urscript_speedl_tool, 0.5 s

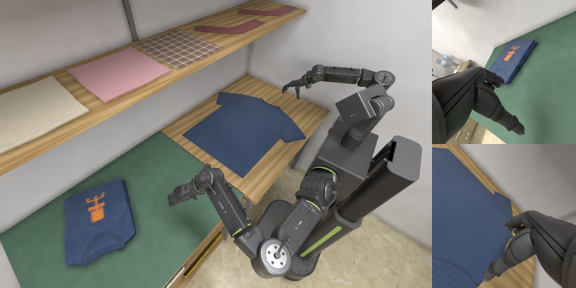R 478 748 1065, 0 100 0, -80 0 60, 81, tips 13 -10 103, 18 89 104, 3 90 105, -11 90 102, -24 88 86. L -113 771 380, -8 100 0, 99 8 7, 81, tips 13 8 104, 18 -87 105, 3 -86 105, -10 -87 102, -24 -86 87. Base. Camera 1766, 2 75 66, 100 -2 0

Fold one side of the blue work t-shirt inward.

speedl(in_tool([0.000, 0.000, 0.000, 0.00, 0.00, 0.00]), a=5) # right
rq_move(0) # right
set_thumb([0.000, 0.000, 0.000]) # right
set_index([0.000, 0.000, 0.000]) # right
set_middle([0.000, 0.000, 0.000]) # right
set_ring([0.000, 0.000, 0.000]) # right
set_little([0.000, 0.000, 0.000]) # right
speedl(in_tool([-0.037, 0.080, 0.044, 0.00, 0.03, 0.55]), a=5) # left
rq_move(28) # left
set_thumb([0.000, -0.017, 0.003]) # left
set_index([0.000, 0.010, 0.002]) # left
set_middle([0.000, 0.004, 0.000]) # left
set_ring([0.000, 0.009, 0.000]) # left
set_little([0.000, 0.006, 0.002]) # left
set_base([0.000, 0.000, 0.000])
